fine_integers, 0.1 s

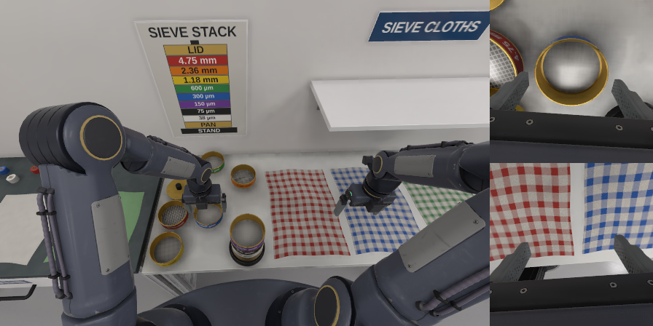R 329 -390 133, 0 0 -100, -8 -100 0, 110. L 429 81 61, 0 -1 -100, -9 -100 1, 110. Base. Head -6 50. Camera 49 -10 751, 64 -7 -77, -11 -99 0
32901,-39048,13262,-31381,1313,-30,11000,42909,8057,6121,31334,-1383,-26,11000,0,0,0,-1131,8735

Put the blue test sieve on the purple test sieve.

32915,-39038,13263,-31379,1313,-37,11000,43109,8023,4894,31337,-1376,-29,11000,1,0,-1,-1131,8735
